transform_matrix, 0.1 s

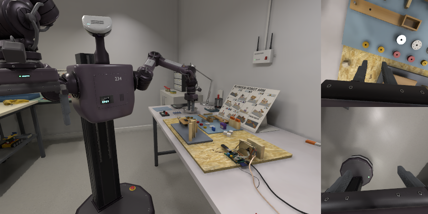R 425 -323 298, 0 0 -100, 0 -100 0, 110. L 142 619 107, 0 0 -100, 96 -29 0, 34. Base. Camera 847 -339 410, -72 66 -23, 68 73 -3
right matrix: 1.000 0.000 -0.002 0.425 0.000 -1.000 0.001 -0.323 -0.002 -0.001 -1.000 0.298; gripper: 0.110
left matrix: 0.291 0.957 0.004 0.142 0.957 -0.291 0.002 0.619 0.003 0.003 -1.000 0.107; gripper: 0.034
base: 0.000 0.000 0.000

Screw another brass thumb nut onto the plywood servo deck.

right matrix: 1.000 0.000 -0.001 0.425 0.000 -1.000 0.001 -0.322 -0.001 -0.001 -1.000 0.298
left matrix: -0.132 0.991 0.002 0.135 0.991 0.132 0.001 0.632 0.001 0.002 -1.000 0.104
